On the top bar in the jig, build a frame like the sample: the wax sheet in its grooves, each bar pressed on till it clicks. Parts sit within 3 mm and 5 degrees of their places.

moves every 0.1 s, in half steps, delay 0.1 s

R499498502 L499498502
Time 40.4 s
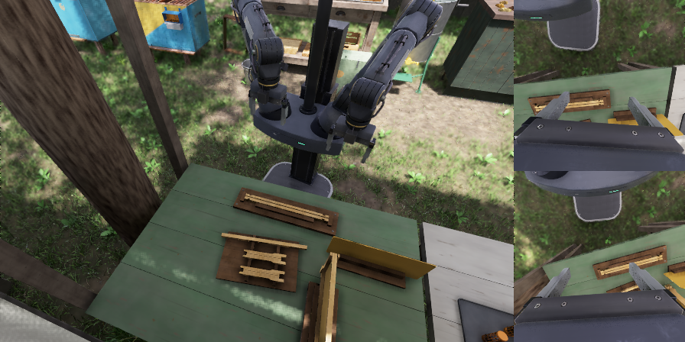C548 R504635436500600500587500451110e485564511 L569651406500600500587500451110e614565464

B504498500
B514493500
L497500501 B527486500
R494502500 B540480500
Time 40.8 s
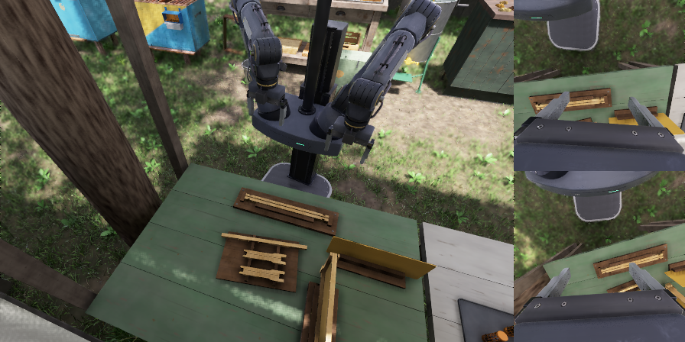C548 R499635432500600500587500451110e479564507 L565651403500600500587500451110e609565460

B548476501
B551474501
B548475501
B543478500
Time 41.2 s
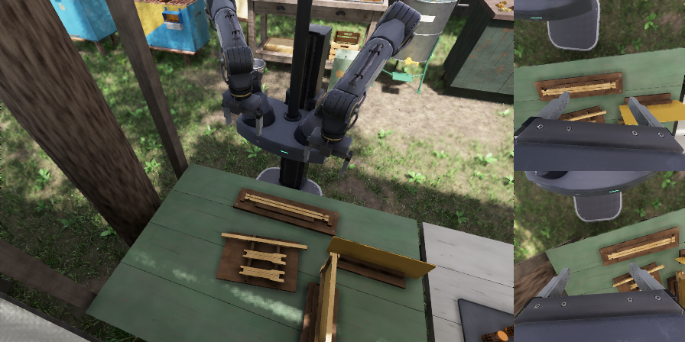C548 R478635418500600500587500451110e459564493 L544651389500600500587500451110e589565447

B533484500
B522490500
hold
hold
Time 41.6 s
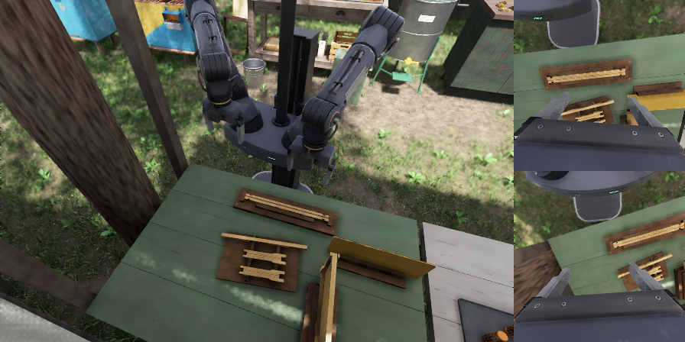C548 R468635412500600500587500451110e450563487 L534651382501600500587500451110e580565441

hold
hold
hold
hold
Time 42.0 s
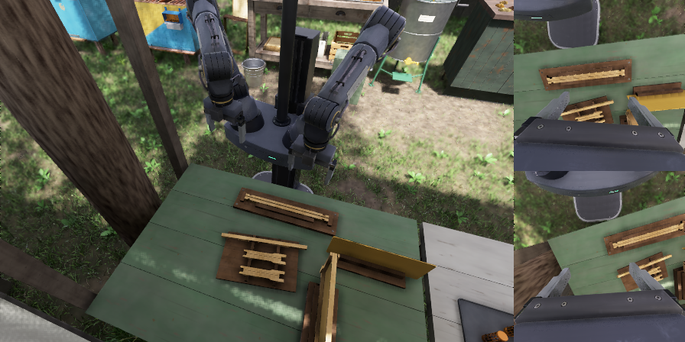C548 R469635412500600500587500451110e450564487 L535651383500600500587500451110e580565441

hold
L501498503500500500460
R499492504498496499500 L499494502499504497460
R498482506496492501500 L500490500499508496460
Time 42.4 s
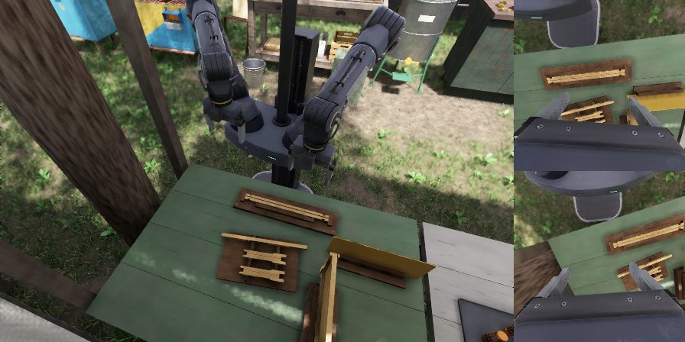C548 R469635412500600500588500452110e450563488 L535651383501600500587499450110e580565441

R492464518492486499500 L497486497499516491500
R486450535490478499500 L492484491499522485500
R479444556487476500500 L484490484500526481460
R472440573487474502500 L477498475501530479460
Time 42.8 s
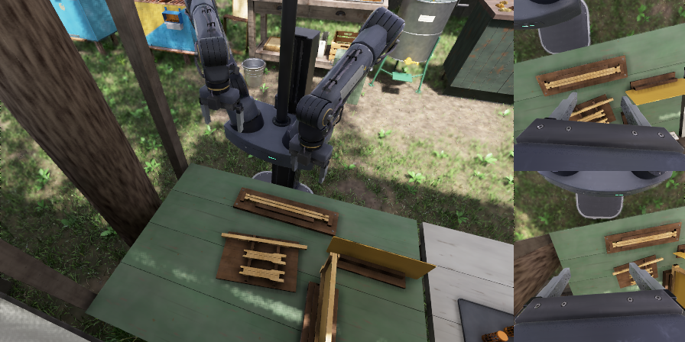C548 R466625419501600492594496465110e446563500 L533648380511599499577491437067e577565436

R469444582489476503500 L469510467501532479468
R468448584489478501500 L464520461502532480500
R467452586489480501500 L460530455502530480500
R469458589491480503500 L455536451502530480500
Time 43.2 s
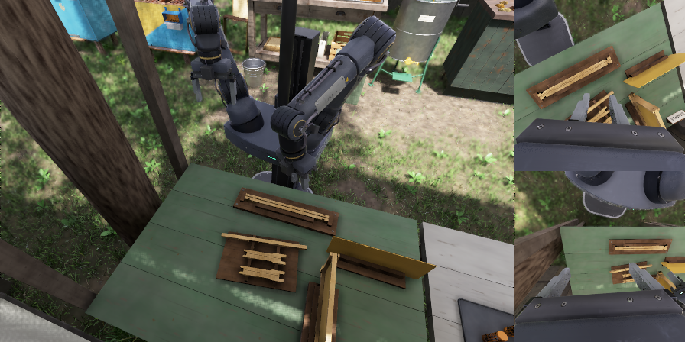C548 R459614437502599483598495482110e441566523 L526653371526597497558481421035e565568422

R467458592491480503500 L452542446505530478500
R466462590491480503500 L450546446507528479500
R466464592490478505500 L450554446507528479500
R468468591490478505500 L450558446509530480500
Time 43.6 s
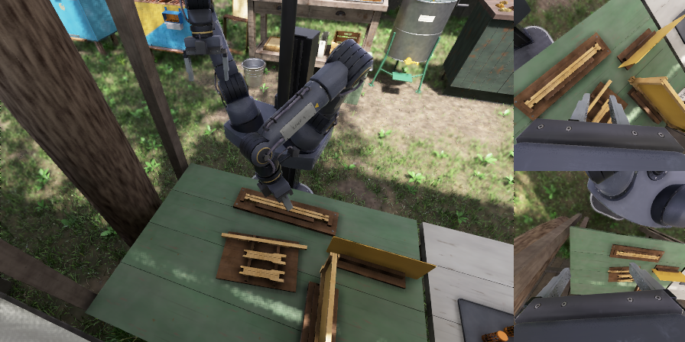C548 R452605457502597475600497499110e437576544 L514663359541591494536478409035e548577405

R472474584492482504500e481552565 L452558446509528478500
R474482572495488503500 L456560450509528478500
R481492553497494501500 L459562451511528478500
R492500531499498502500 L464558456513526479500
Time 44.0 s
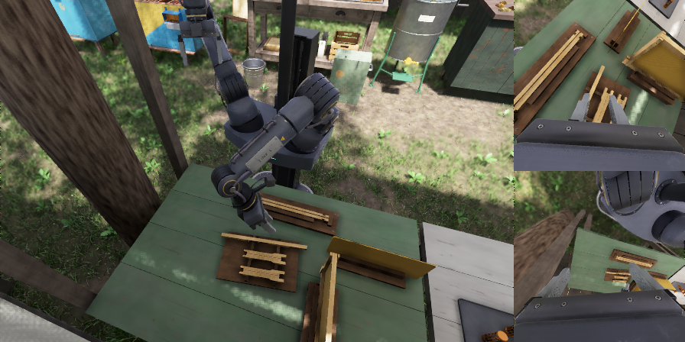C548 R446602472503595470600499509110e434586556 L504677347554584492512483402035e529593393

R499502515 L470558463514526477500
L476554471513524479500
L485544480513522481500
L492536487513520481500
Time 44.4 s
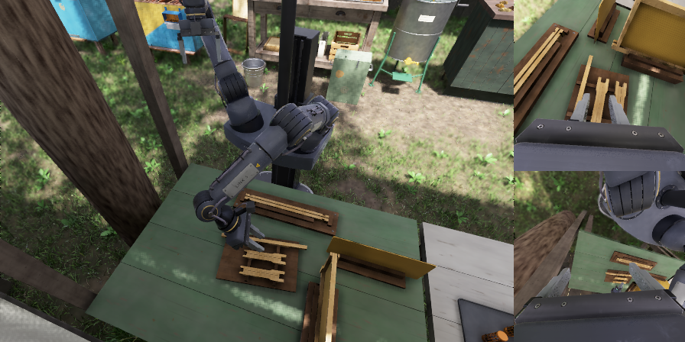C548 R445602474503595470600500509110e434587557 L498687341564576490494492400035e518606389

L498524493511514487500
L501514498506508494500
hold
hold
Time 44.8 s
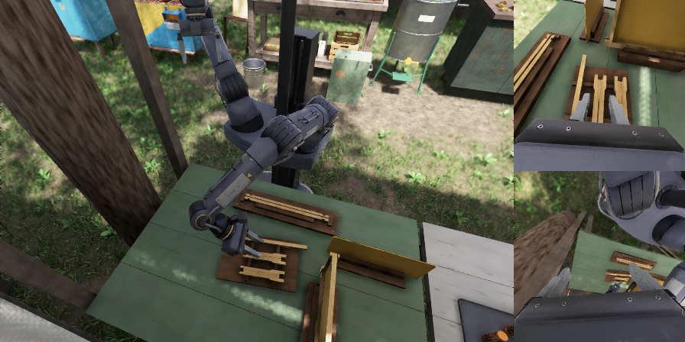C548 R445602474503596471600500509110e434587557 L498692340570571489485500401035e512615388

L502498501500500500500
hold
L502500501
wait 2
R503498503 L504498501
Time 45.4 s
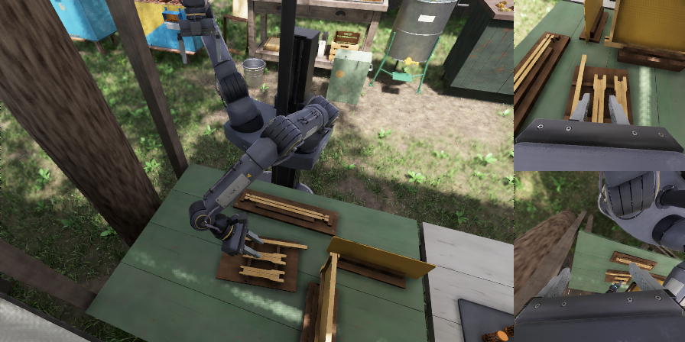C548 R445602474503596471600500509110e434587557 L498692340570571489485500401035e512615388

R505496504
hold
hold
hold
L502506501
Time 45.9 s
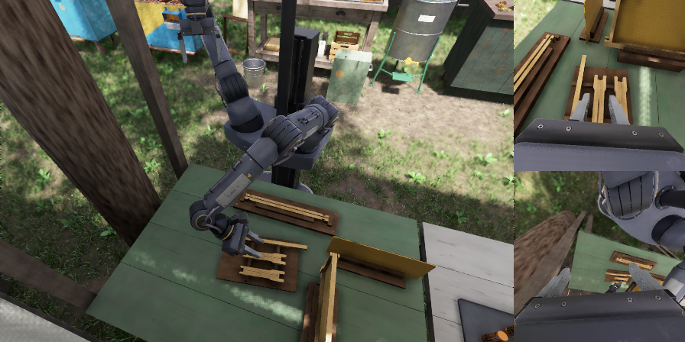C548 R446602474503596471600500509110e434587557 L498692340570571489485500401035e512615388

L502516501
L502530501
L503538499
L502538501
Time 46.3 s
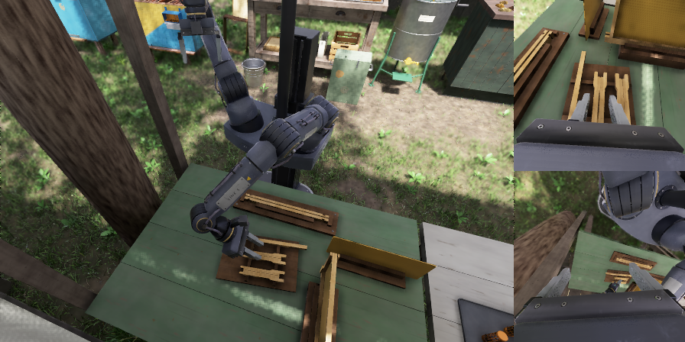C548 R446602474503596471600500509110e434587557 L498697340570571489485500401035e511617388

L502532501
L502526501
L504518501
L502510501
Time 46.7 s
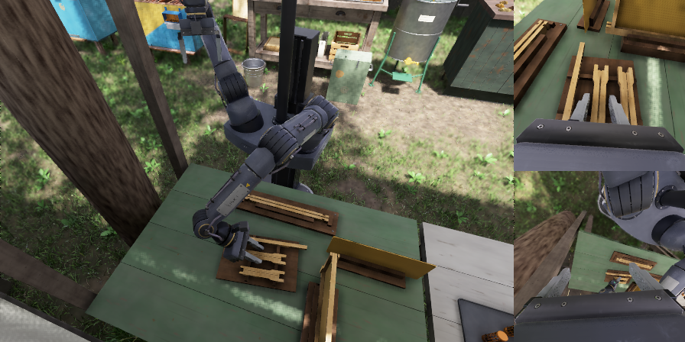C548 R445602474503596471600500509110e434587557 L498704339570571489485500401035e510622387

hold
hold
L501498503500500500465
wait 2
L502498501
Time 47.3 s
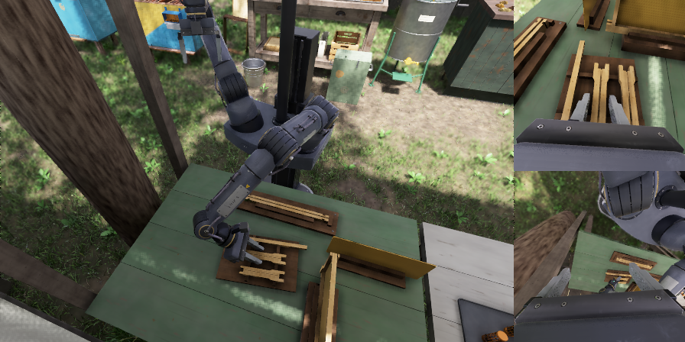C548 R446602474503596471600500509110e434587557 L498705339570570489485500401030e510623387

hold
hold
hold
hold
L502486501
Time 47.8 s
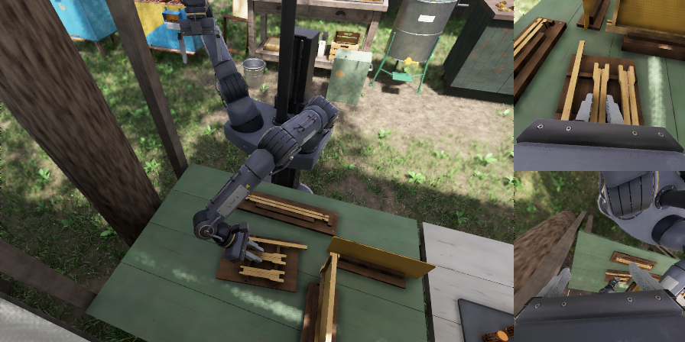C548 R446602474503596471600500509110e434587557 L498705339570570489485500401024e510623387

L501472503499500502500
L501456504503500511500
L497446508508502521500
L496444518510502528500e560434497
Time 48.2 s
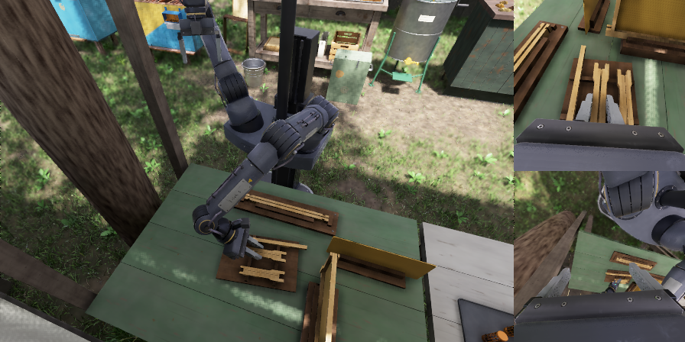C548 R445602474503596471600500509110e434587557 L497696340564576491484501401024e515614387

L494446530512500533500e570432500
L494450538512500535500
L493452548513502538500
L492456556513502538500
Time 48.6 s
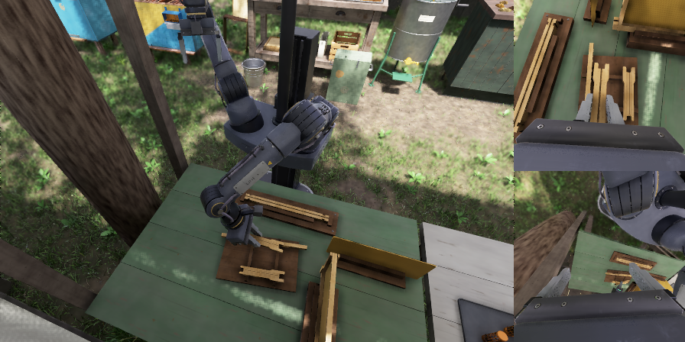C548 R446602474503596471600500509110e434587557 L496685348542591497482505402024e530598389

L492460563511502537500
L491466566511502537500
L491470571511502537500
L492474575511502537500
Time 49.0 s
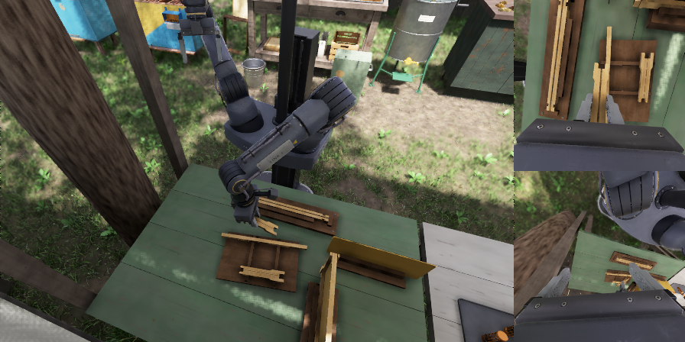C548 R446602474503596471600500509110e434587557 L493678362515599504478507403024e547587394

L490478575511502537500
L490482575510502539500
L491488573510502539500
L491492571510502539500
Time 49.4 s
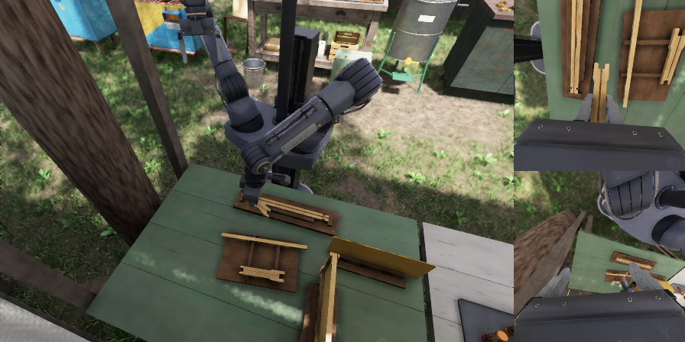C548 R446602474503596471600500509110e434587557 L491674378486598511475507404024e562580402

L491496566508502539500
L491500560506502538500
L492504556506502538500
L492510550508502539500
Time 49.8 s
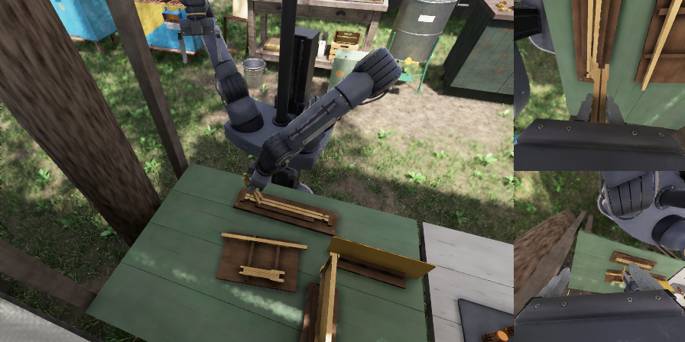C548 R446602474503596471600500509110e434587557 L489674392459590517471505404024e573578407

L493514542508502539500
L495518528505502535500
L496518518505502531500
L497514509503502522500
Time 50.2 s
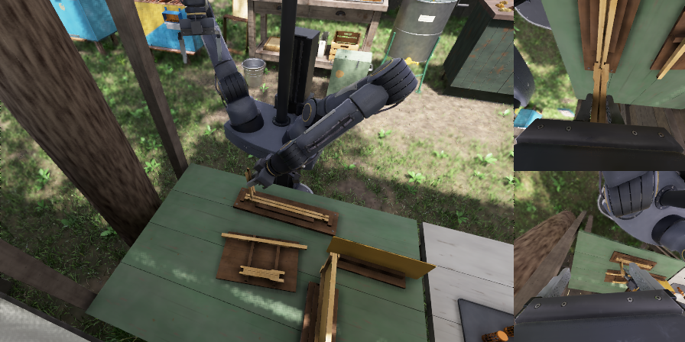C548 R446602474503596470600500509110e434587557 L488678398440577521469502405024e581583404

L499508504502500513500
L499504504502500507500
hold
hold
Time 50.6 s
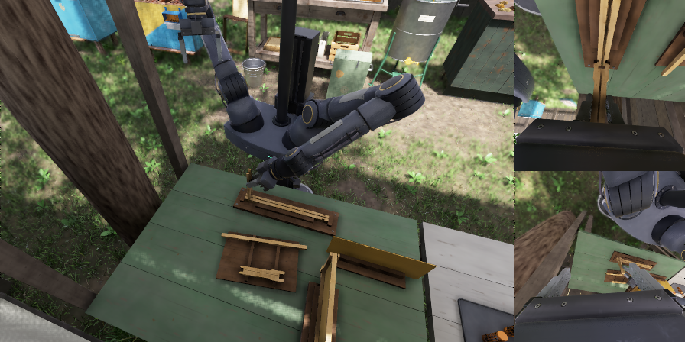C548 R446602474503596470600500509110e434587557 L487679399433571523469501405024e588591399

hold
L500506500
L499514497498500499500
L499516497
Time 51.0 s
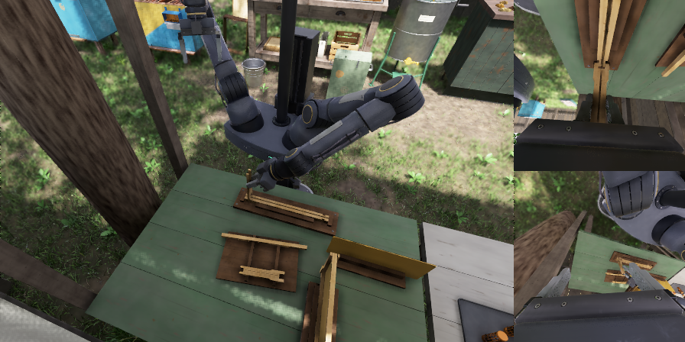C548 R446602474503596471600500509110e434587557 L487681399433571522469500405024e587592398

L500516500
L499516502
L500518500
L500518500
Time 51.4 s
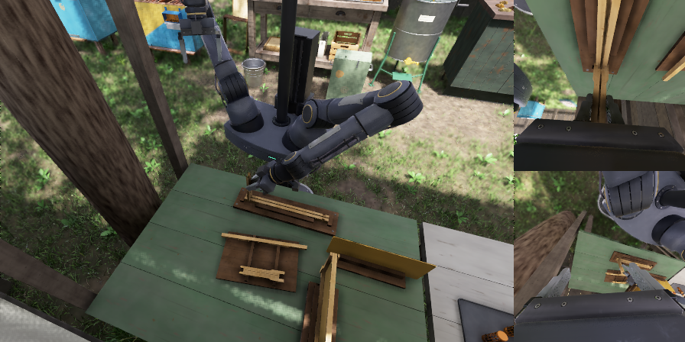C548 R446602474503596471600500509110e434587557 L487685399433571522469500405024e586594395

L502516501
L502516501
L502520501
L503520499
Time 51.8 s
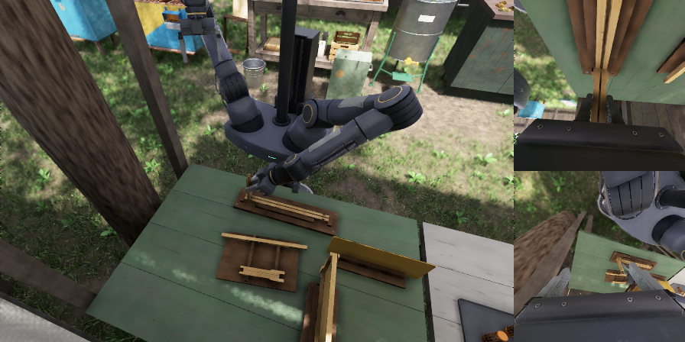C548 R446602474503595470600500509110e434587557 L487686399432570522469500405024e587597393

L503518499
L503510499
L503504499
L501496498
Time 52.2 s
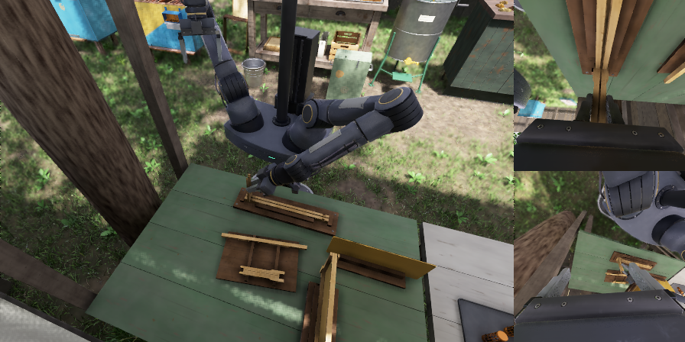C548 R446602474503595470600500509110e434587557 L486686399432570523469500405024e587597394

L502492501
L502490501
hold
hold
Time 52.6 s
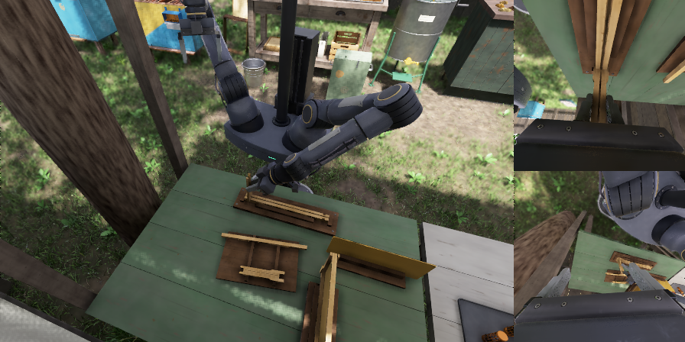C548 R446602474503596471600500509110e434587557 L487685399433571522469500405024e586595395

hold
L500504500
L500508500500500500515
hold
hold
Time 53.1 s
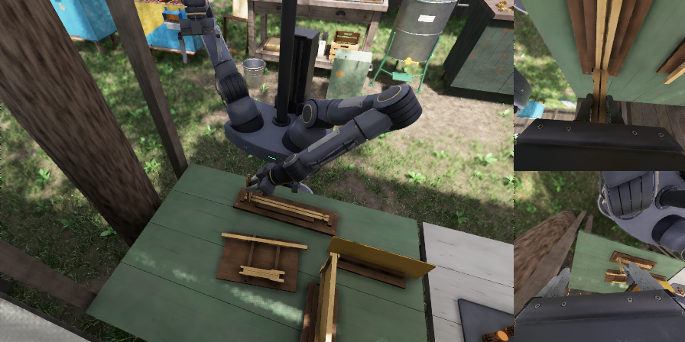C548 R446602474503596471600500509110e434587557 L486686399433571523469501405024e586596394

L502500501498500499500
hold
hold
hold
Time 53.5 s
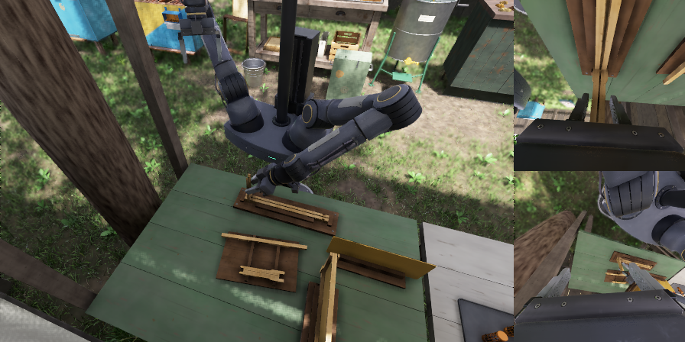C548 R446602474503596471600500509110e434587557 L487686399433571522469500405039e586595394

hold
L506488500
L514478496501500498500
L520470492499500489500
L521470486496500480496
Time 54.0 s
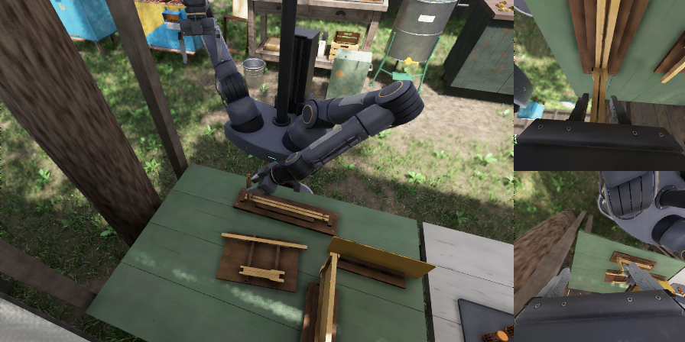C548 R446602474503596471600500509110e434587557 L489683397436573522469501405039e587591398

L519474475495500471500
L518480459495498465500
L516486446494498462500
L513490435494496462500
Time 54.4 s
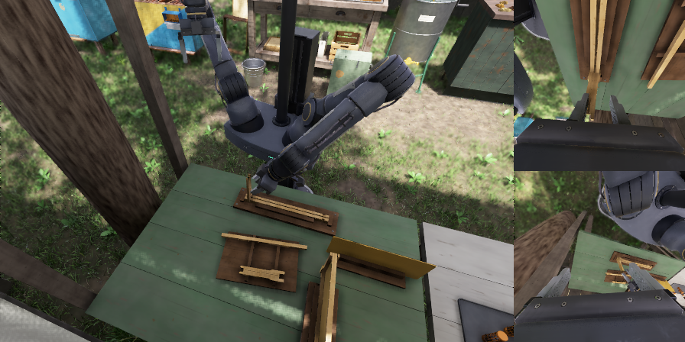C548 R446602474503596471600500509110e434587557 L493678389456588518470505405035e576580405

L510494423492496461500
L509498415492498461500
L506504411491498463500
L505508409491498463500
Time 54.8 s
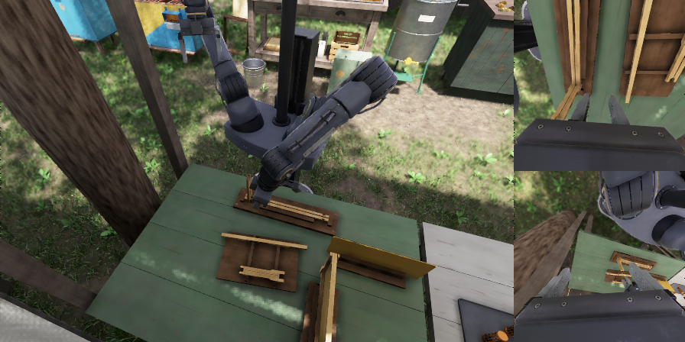C548 R446602474503596470600500509110e434587557 L495678370482598512475507404035e564582399

L503510406491498463500
L502514404491496463500
L500518405489496463500
L500522411489498463500
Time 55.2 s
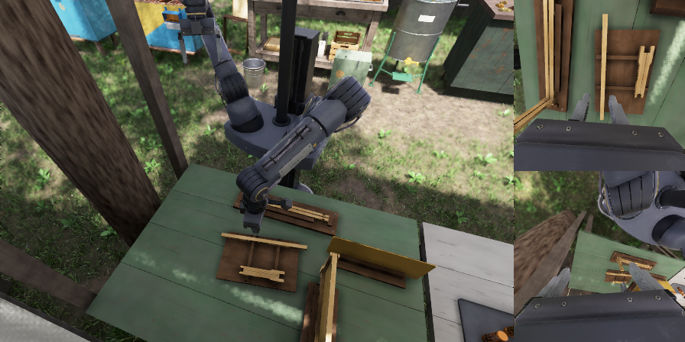C548 R446602474503596470600500509110e434587557 L495680349510599505479507402035e546591390

L502524418489498463500
L502526425488498465500
L502530435487498464500
L503532446487500464500
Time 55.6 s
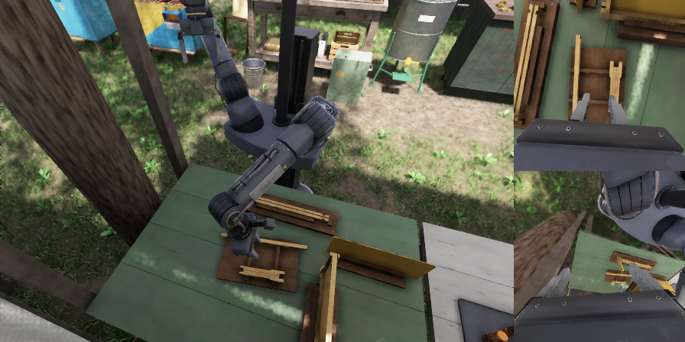C548 R446602474503596470600500509110e434587557 L495685334533594499483505402035e532602386

L504532461488500467500
L506528477490498472500
L506522489494500479500
L503514497496500488500
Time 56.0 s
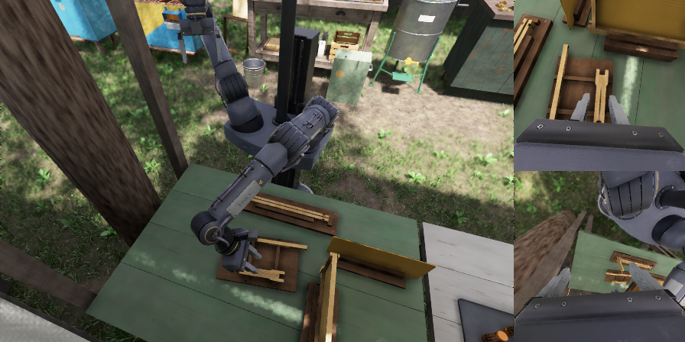C548 R446602474503596471600500509110e434587557 L496691326555583492485501401035e517617385

L503506499497500495500
hold
hold
hold
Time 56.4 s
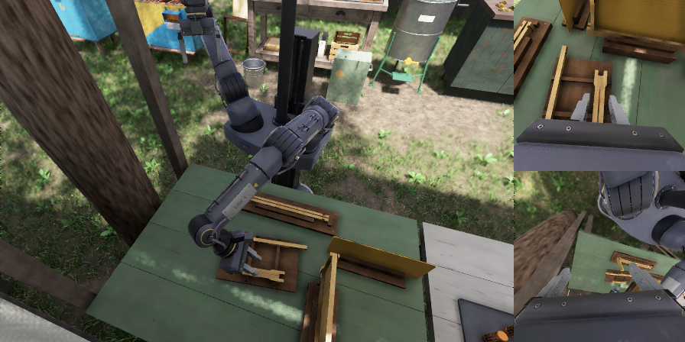C548 R446602474503596470600500509110e434587557 L496692326558581491485500401035e513621385

L502506501
L502516501
L504530501
L504538499
L503540499
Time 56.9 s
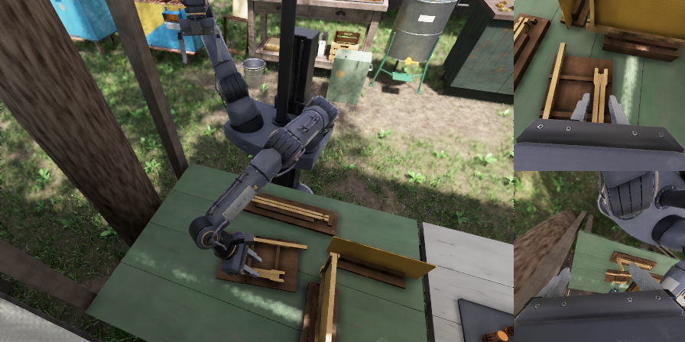C548 R446602474503596471600500509110e434587557 L496696326558581491485500401035e513623384

L502534501
L501526503
L501518503
L502508501
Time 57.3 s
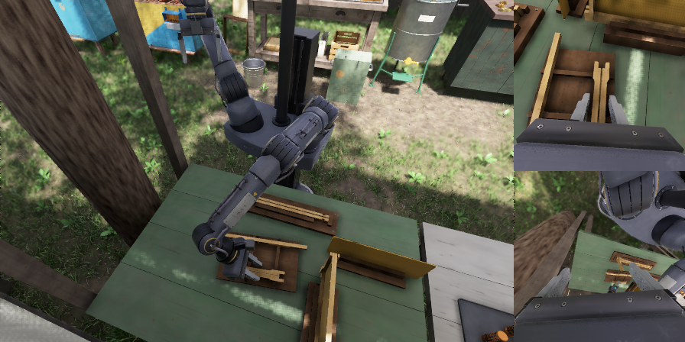C548 R446602474503596471600500509110e434587557 L496704326558581491485501401035e512628384

L502502501
hold
L501498503500500500465
hold
L502498501
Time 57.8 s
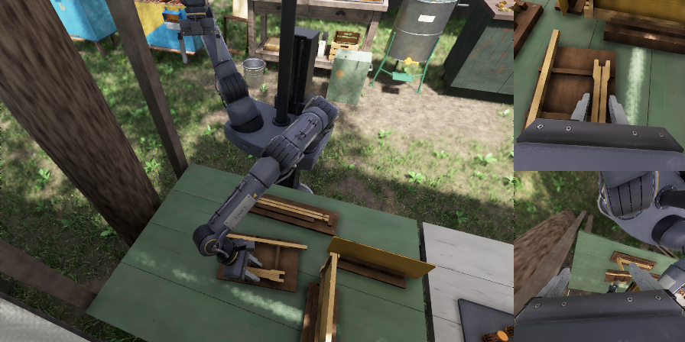C548 R446602474503596471600500509110e434587557 L496705326558581491485500401035e512628384

hold
hold
hold
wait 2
L502486501
